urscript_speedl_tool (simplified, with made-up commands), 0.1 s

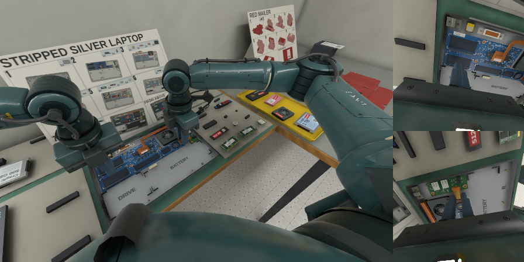R -44 374 331, 0 100 0, 61 0 -79, 15. L -218 349 203, 0 100 0, 79 0 61, 0. Base. Head -20 46. Camera 401, 0 72 70, 100 0 0

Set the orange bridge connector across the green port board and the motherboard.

right: speedl(in_tool([0.000, 0.000, 0.000, 0.00, 0.00, 0.00]), a=5)
right: rq_move(186)
left: speedl(in_tool([0.000, 0.001, 0.049, 0.00, 0.00, 0.00]), a=5)
left: rq_move(254)
set_base([0.000, 0.000, 0.00])
set_head([0.00, 0.00])
